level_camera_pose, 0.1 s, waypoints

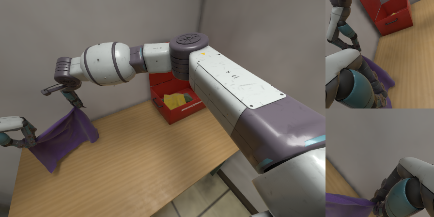R -457 460 490, 0 100 1, -77 -1 63, 0, tips 21 50 153, 32 64 155, 6 55 151. L -541 459 262, 0 100 0, -51 1 -86, 0, tips 21 -49 153, 30 -62 155, 5 -59 154. Base. Head -12 45. Camera 1546, 0 71 71, 100 0 0
R386615373500600501423499563000t500500500i500500500m500500500 L365615315500600500449501414000t500500500i500500500m500500500 B500500500 E500500

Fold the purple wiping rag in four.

R386615373499600501423499564000t504530487i496478490m501497498 L365615315501600500448500414000t504470487i499520491m502508495
